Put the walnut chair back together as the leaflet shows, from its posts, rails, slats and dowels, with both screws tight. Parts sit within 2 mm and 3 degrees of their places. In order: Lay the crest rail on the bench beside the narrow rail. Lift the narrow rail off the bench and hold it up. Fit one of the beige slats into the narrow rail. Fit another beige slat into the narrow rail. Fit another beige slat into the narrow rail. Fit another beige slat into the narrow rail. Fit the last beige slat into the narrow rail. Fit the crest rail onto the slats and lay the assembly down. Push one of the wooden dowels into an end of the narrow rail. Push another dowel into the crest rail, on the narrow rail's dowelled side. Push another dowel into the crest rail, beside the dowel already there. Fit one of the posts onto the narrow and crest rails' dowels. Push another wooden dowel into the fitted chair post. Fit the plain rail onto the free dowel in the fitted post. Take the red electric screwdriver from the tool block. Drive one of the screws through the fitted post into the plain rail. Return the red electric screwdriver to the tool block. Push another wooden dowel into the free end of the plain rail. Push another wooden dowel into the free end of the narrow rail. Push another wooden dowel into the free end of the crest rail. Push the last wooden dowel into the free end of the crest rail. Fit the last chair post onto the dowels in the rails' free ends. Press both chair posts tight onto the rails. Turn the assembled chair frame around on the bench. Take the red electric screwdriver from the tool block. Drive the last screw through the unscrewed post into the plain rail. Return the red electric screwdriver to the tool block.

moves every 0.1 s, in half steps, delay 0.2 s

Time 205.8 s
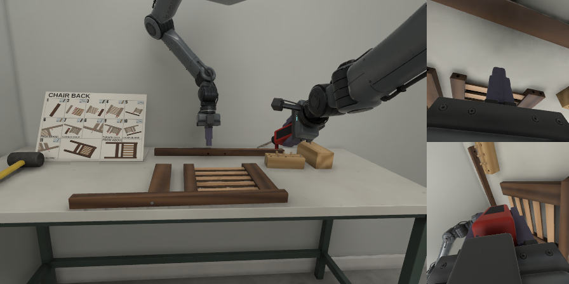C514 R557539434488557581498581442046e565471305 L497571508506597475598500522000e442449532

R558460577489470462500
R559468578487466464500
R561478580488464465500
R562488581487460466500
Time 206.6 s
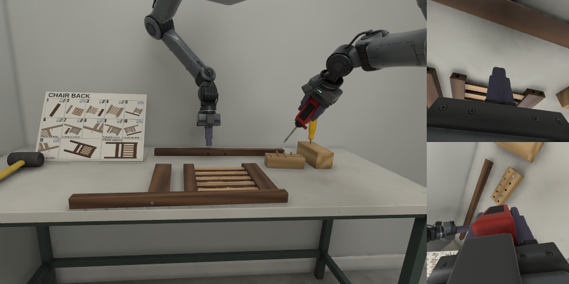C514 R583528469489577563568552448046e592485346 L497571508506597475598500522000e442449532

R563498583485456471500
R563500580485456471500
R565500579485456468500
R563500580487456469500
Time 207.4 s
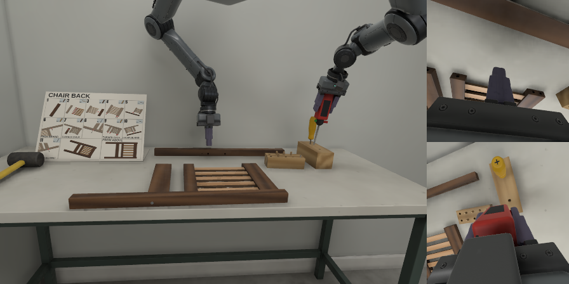C514 R611529504493593536600507502046e610464402 L497571508506597475598500522000e442449532

hold
R502498499
hold
R500498500500500500500
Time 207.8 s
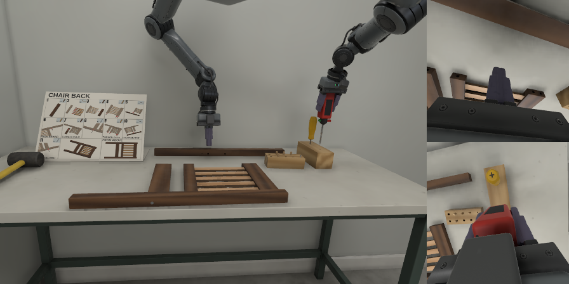C514 R614529508497594533600500510046e609457412 L497571507506597475598500522000e442449532

hold
R500504500
R500514500
R499522498499500498500
R499524498
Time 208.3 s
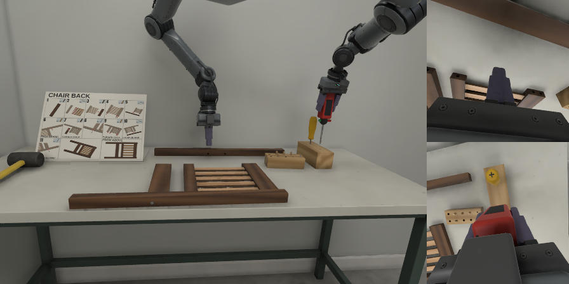C514 R615530508497594533600500510046e609457412 L497571508506597475598500522000e442449532

R500522500
R500518500
R500514500
R500510500
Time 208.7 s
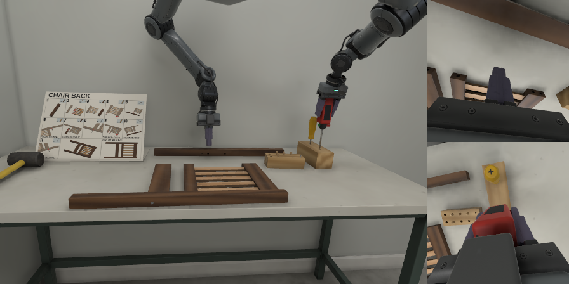C514 R614535508497595532600500510046e607458413 L497571508506597475598500522000e442449532

R501514502
R501518502
R500530500
R500544500
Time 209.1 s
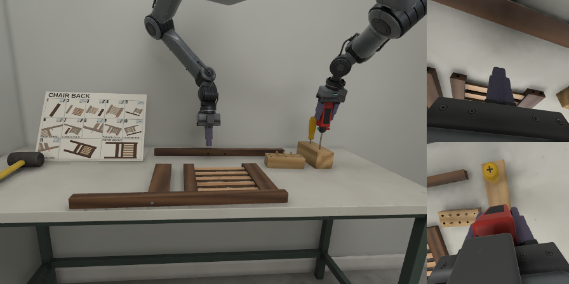C514 R614539508497595532600500510046e606459413 L497571507506597475598500522000e442449532

R500546500
R500534500
R500520500500500500520
R501508502
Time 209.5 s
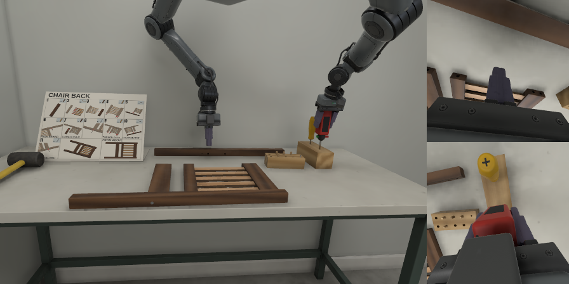C514 R614547508497595532600500510046e603461415 L497571508506597475598500522000e442450532

hold
hold
hold
hold
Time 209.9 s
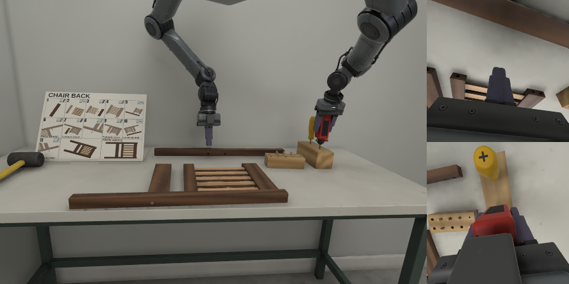C514 R614550508497595532600500510049e602461416 L497571508506597475598500522000e442449532

hold
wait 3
R499500498
hold
hold
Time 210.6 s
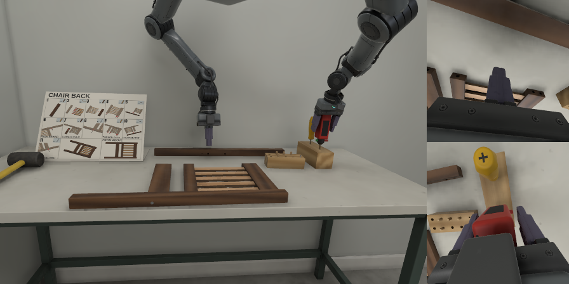C514 R614550508497595532600500510066e602461416 L497571508506597475598500522000e442449532

hold
R499482493
R500462487
R504444480e535496464
R503432476e540490463
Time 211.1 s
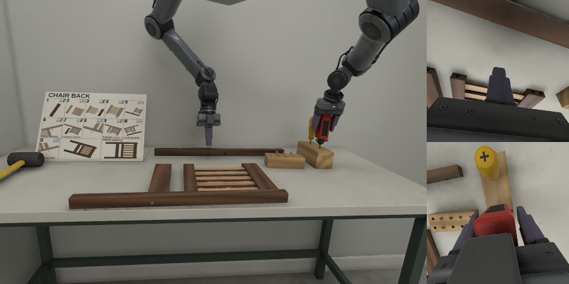C514 R614549507497595532600500510066e603462414 L497571508506597475598500522000e442449532

R503426476
R502428477500500500460
R501444480500500500460
R501462486498500501460
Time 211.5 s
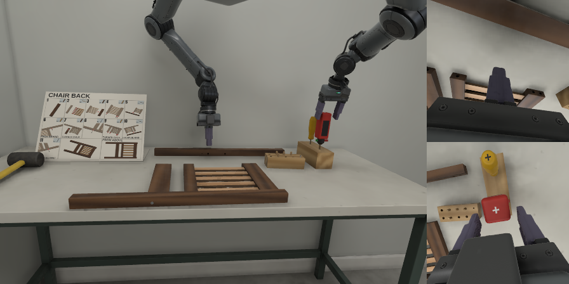C514 R615534502498595532600499510066e611460406 L497571508506597475598500522000e442450533

R500480494
R500494500500500500460
R500500500500500500460
R500500500500500500471
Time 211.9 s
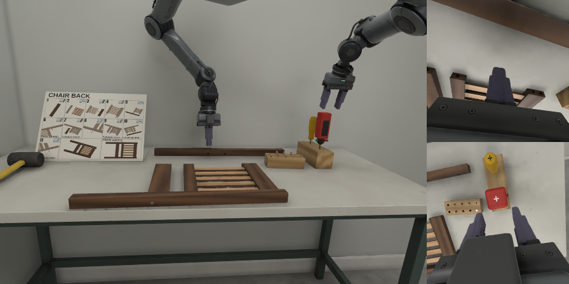C514 R615525499497595532600499510043e614459404 L497571508506597475598500522000e442450533

hold
R500500500
hold
hold
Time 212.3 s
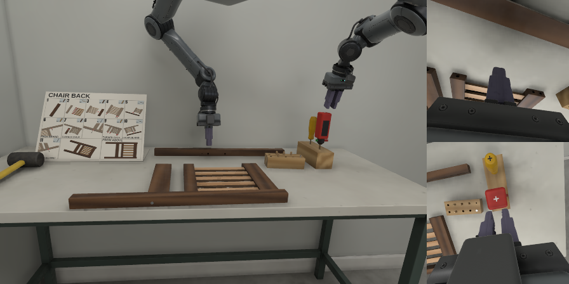C514 R615525499498595532600499510009e614459403 L497571508506597475598500522000e442450533

hold
R477508485 L516500497510506497528
R453514469 L534498494520514493500
R439520457 L551498488529522488500
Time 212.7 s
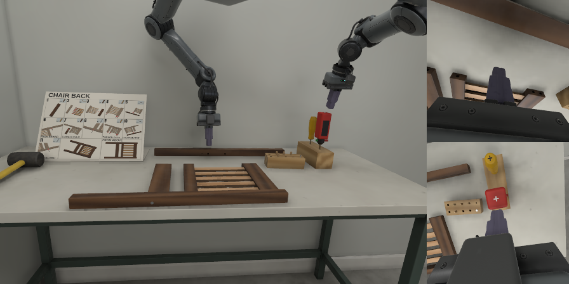C514 R614525499498595532600499509000e614459403 L498571508506597476598499521000e442450533

R434522454498498501500 L563498491537526484500
R424524449 L566496491539526485500
R419526446 L567494489541526486500
R416526443 L569494488542528485500
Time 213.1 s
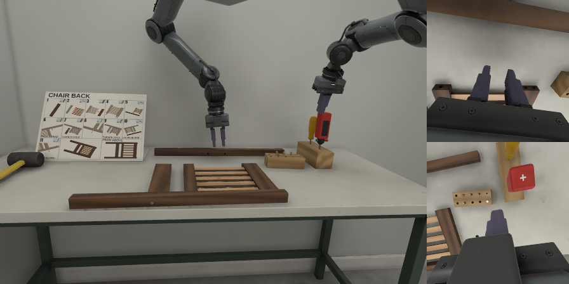C514 R601530490497595532599500510000e612466396 L510570506513599498599487502028e443454531

R416526443497500500500 L570494487541528483500
R416526445 L569492488539526485500
R419526446 L567492489539526485500
R419526443 L569492488541528483500
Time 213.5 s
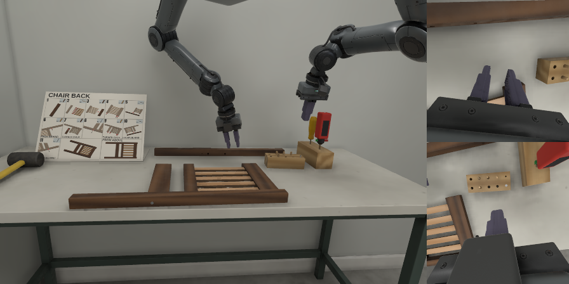C514 R582535477497595531599500511000e608474387 L525569503527594523595479477028e446462527

R418526444 L569492488542528485500
R415526444e474524472 L570490490544528483500
R415526444497498500500e474522472 L573488487544528483500
R416526443e470522471 L572488486544528483500
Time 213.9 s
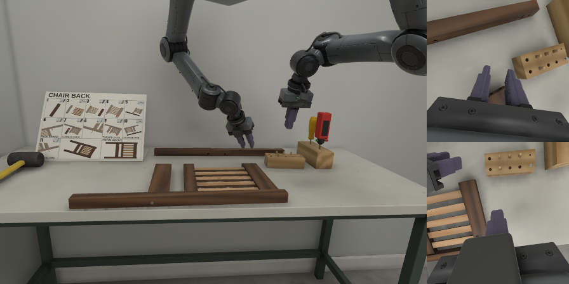C514 R564541465497595530599500510000e602481379 L540567500543580541585479452028e458474522

R416526443e471522469 L574488484544528483500
R416526443e475520471 L571486484541528483500e545540448
R418526444e481512474 L567486482537526484500e522532446
R415526444498500501500e490506485 L551490485532520488500e509526450
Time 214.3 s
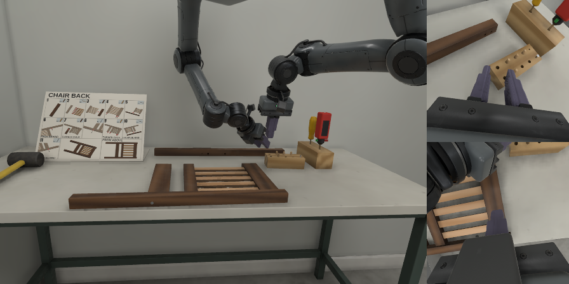C514 R545547452497596529599500511000e596486373 L556565496562558552570489429028e473485512

R415524444e497500503 L538492489523516490500e505518459
R416524445e501498520 L522496495513510494500e500510479
R415526444500498500500e500498534 L507498499
R416526443e491498545
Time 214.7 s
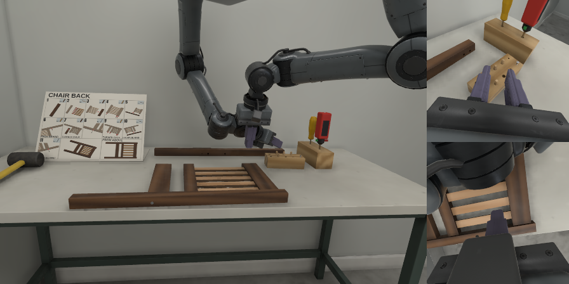C514 R526552440497596528599500511000e593488370 L566563493574541553559499419028e476490502

R416526443498500501500e481502551 L500500500
R416526443498500501500e466506553
R418526444e455510549
R416524443498498501500e444514543
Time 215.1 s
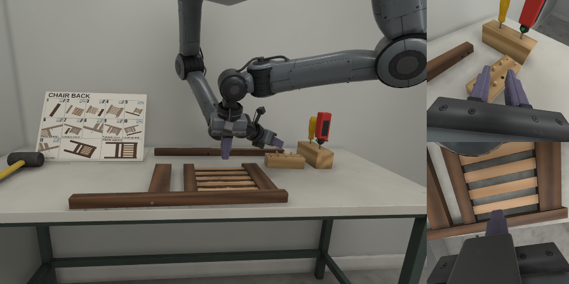C514 R508558428497596528599500511000e591488379 L567563493574541553558500419028e476491501

R416524443e436516533
R415526444497500500500e427516526
R415526441497500500500e422516517
R416526443
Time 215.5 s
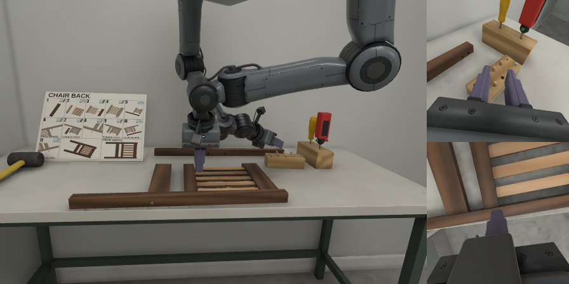C514 R489564415497596527599500512000e580490389 L567563493574541553558500419028e476491501

R422528446
R446526465
R474524485e474506491
R489526494498500501500e490512464
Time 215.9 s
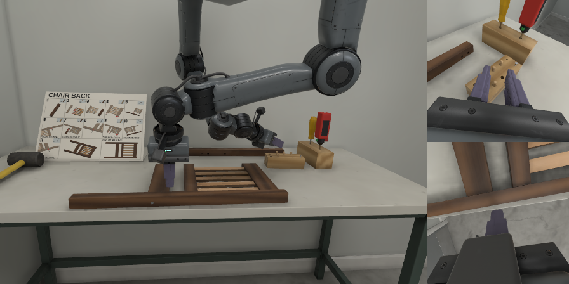C514 R472570403497596526599500512000e562494392 L566563493574541553558500419028e476491501

R493524492e493516440
R495524491e488512447
R498524494e485506468
R496524498e486504483
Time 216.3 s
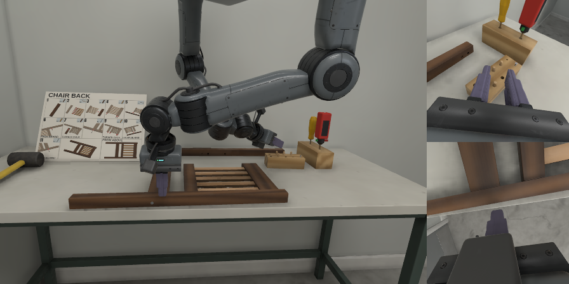C514 R469576402497597525599500512000e557496385 L566563493574541553558500419028e476491501

R495528497
R497538497
R499538498500498500500
R500522500
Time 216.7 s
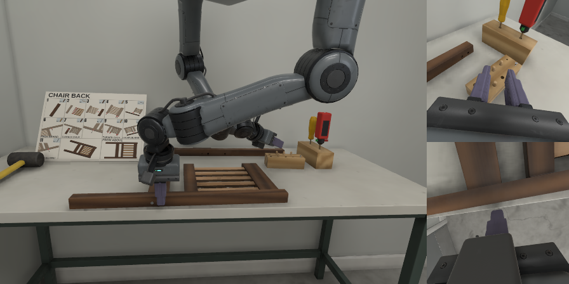C514 R468582401497597526599500512000e554497380 L566563493574541553558500419028e476491501

hold
hold
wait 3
L499500498
hold
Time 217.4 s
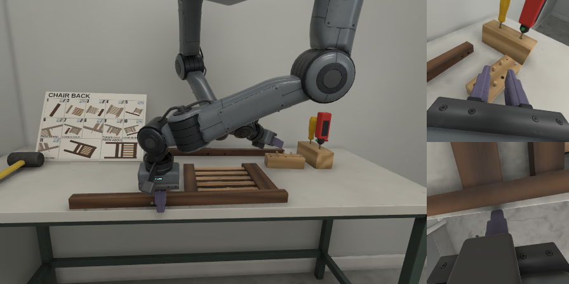C514 R468586401497597526599500513000e552497379 L566563493574541553558500419028e476491501

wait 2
L500518500500500500490
L503536500
L506540500
L508536503
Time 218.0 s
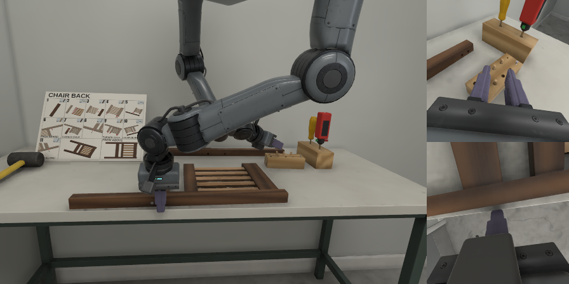C514 R468586401497597526599500513000e552497379 L566565493575541553558500419028e477491500

L511526509
L512516511
L509506508
hold
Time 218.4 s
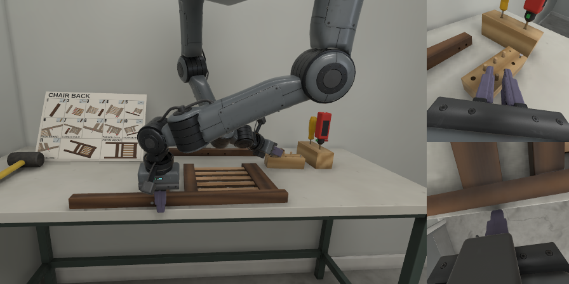C514 R468586401497597526599500513000e552497379 L568572494575540553558500419018e479493495

hold
L499500498500500500482
hold
hold
hold
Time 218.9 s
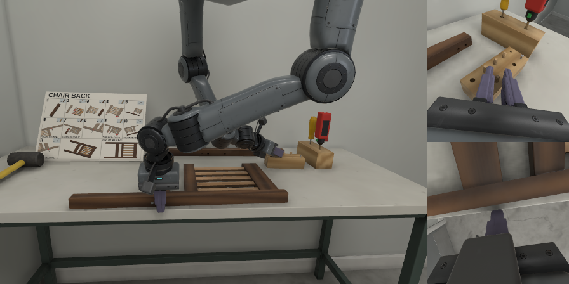C514 R468586401497597526599500513000e552497379 L569573495574541553558500419018e480493495

hold
hold
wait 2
L500474500
L496450501498498501500
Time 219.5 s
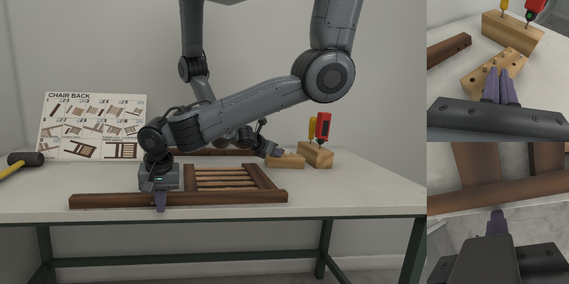C514 R468586401497597526599500513000e552497379 L569573495575541553558500419006e480493495

L473448502491494505500
L446458499481488508500
L415484496469482513500e444472545
L395506498459478517500
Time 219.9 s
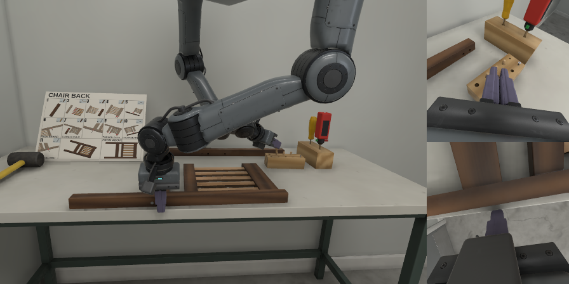C514 R468586401497597526599500513000e552497379 L565563495572545553561497421006e476491501

L390516497458476518500
L387518494458476518500
L387518491456476519500
L386516493456476519500
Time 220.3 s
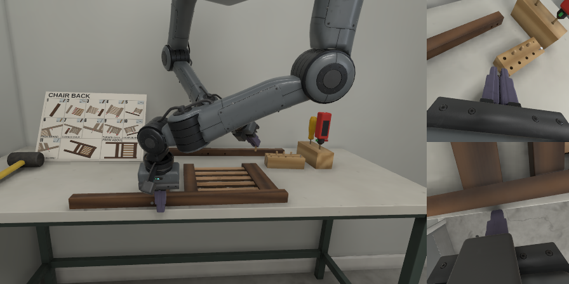C514 R468586401497597526599500513000e552497379 L542564494556569547574484435006e462483511

L387514494456476519500
L387514491456476519500
L389514490455476518500
L387514489455476518500
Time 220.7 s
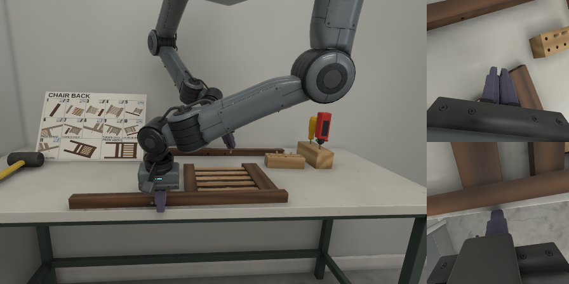C514 R468586401497597526599500513000e552497379 L517568492537588529587478456006e446469521

L386514487456478519500
L386512487454478521500
L385510488454476521500
L386510490454476521500
